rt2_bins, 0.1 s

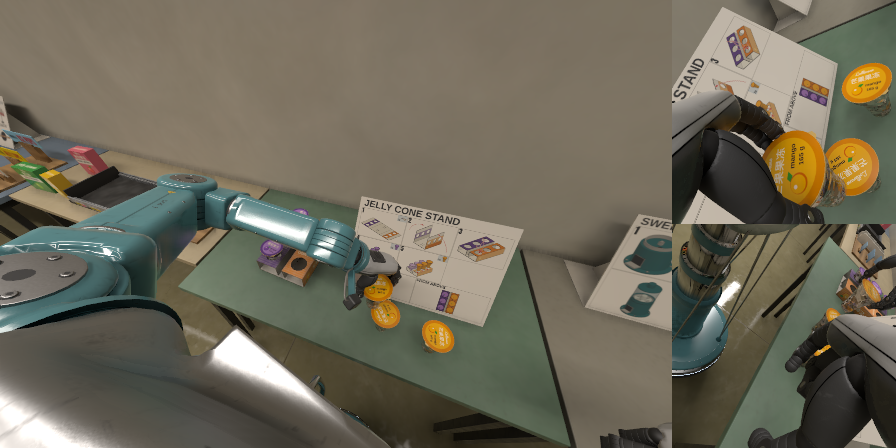R 320 -323 233, 2 -14 -99, -12 98 -14, 42, tips 15 8 118, 15 86 118, 6 44 74. L 385 108 195, 0 0 -100, -83 55 0, 65, tips 15 -6 125, 21 -87 125, 4 -87 125. Base. Head 33 45. Camera 109 44 676, 59 38 -71, 54 -84 0

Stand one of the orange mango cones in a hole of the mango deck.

0 128 128 128 128 128 128 144 128 128 128 128 128 128 128 128 128 133 147 128 128 127 132 121 128 128 128 128 128 128 128 128 128 128 128 128 128 128
